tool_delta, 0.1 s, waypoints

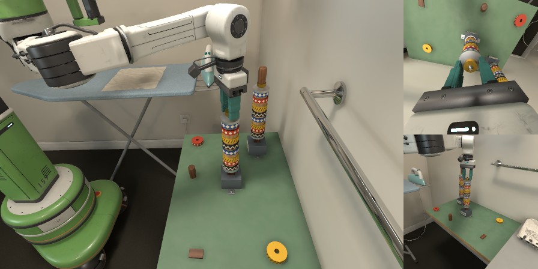R 49 336 524, 0 100 0, -34 0 94, 38. Base. Camera 640, -6 62 78, 100 9 0

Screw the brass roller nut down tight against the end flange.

R501500500500501397500 B500500500
